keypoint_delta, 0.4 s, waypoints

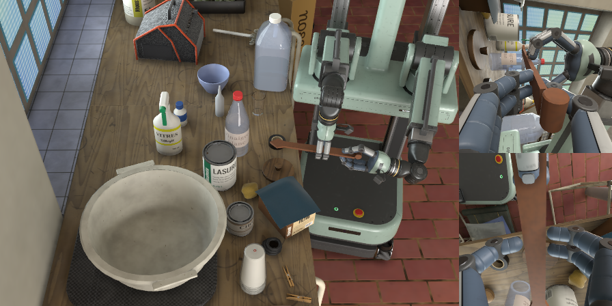R 308 1317 1252, 1 100 6, -17 6 -98, 29, tips 0 -24 130, 12 21 131, -12 22 131. L 384 1318 1240, -96 -22 17, 21 -98 -5, 2, tips 0 9 145, 12 -9 146, -12 -10 146. Camera 1449, 0 73 69, 100 0 0

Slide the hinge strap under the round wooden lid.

R500499500504499525495502475t500481517i500526518m500526518 L501500500498504500500495500t500475485i500520490m500520490
